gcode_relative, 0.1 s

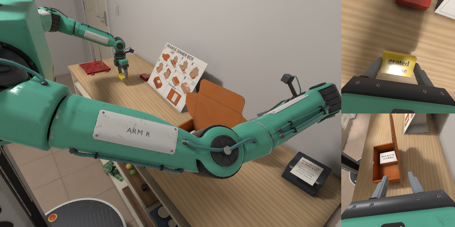R 750 -243 1062, -22 67 -71, 96 29 -1, 51. L 498 646 886, 6 2 -100, 20 -98 -1, 79. Base. Camera 209 -625 1474, 38 73 -57, 90 -43 5

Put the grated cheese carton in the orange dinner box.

T2 G91 G1 X3.1 Y-22.9 Z3.9 A0.0 B0.0 C0.0 S77.8
